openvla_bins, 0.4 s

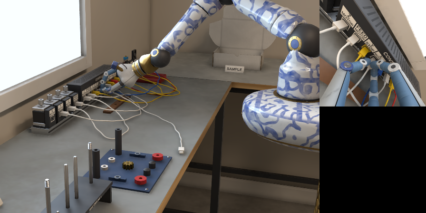R -208 -68 1739, -83 42 36, 5 -59 80, 5, tips 0 -14 146, 2 1 141, -11 10 146. Base. Camera 527, 2 -95 -31

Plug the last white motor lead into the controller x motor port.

128 126 127 139 129 126 0 128 129 128 126 127 127 130 127 126 128 128 128
